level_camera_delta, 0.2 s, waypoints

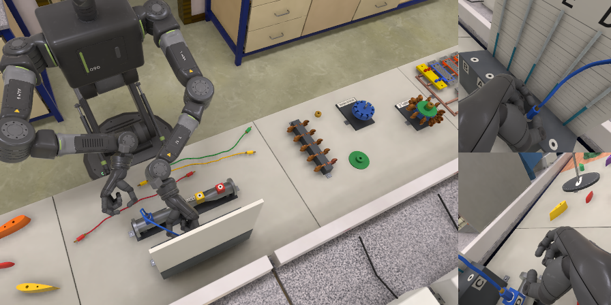R -254 1011 374, 52 47 -71, -81 0 -59, 13, tips 17 27 107, 17 67 108, 6 43 74, -10 40 66, -22 39 59. L -73 1002 282, -12 49 -86, -99 -3 12, 9, tips 18 -30 107, 18 -62 108, 6 -45 63, -11 -43 55, -22 -42 51. Base. Camera 1120, 6 86 51, 100 -7 0

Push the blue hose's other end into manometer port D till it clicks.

R500500500500500500499t500500500i500500500m500500499r500500500l500500500 L500499500500500500499t500499499i500500500m500501500r500500500l501501501
